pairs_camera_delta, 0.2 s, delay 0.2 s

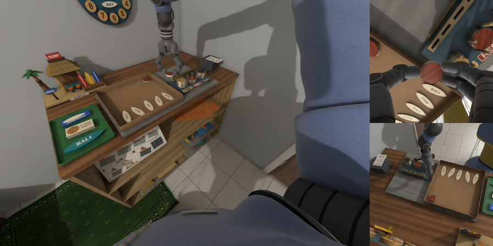R -88 -302 739, -1 66 75, 97 19 -16, 38, tips 0 -31 159, 15 27 159, -15 32 161. Base. Camera 455, 0 -67 -74

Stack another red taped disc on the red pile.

position x=+91 y=-20 z=+20 rotation rx=-0.2 ry=+3.0 rz=+3.3 grip=-15 thumb thumb_x=+0 thumb_y=+5 thumb_z=-2 index index_x=+0 index_y=-1 index_z=+0 middle middle_x=+0 middle_y=-8 middle_z=-3
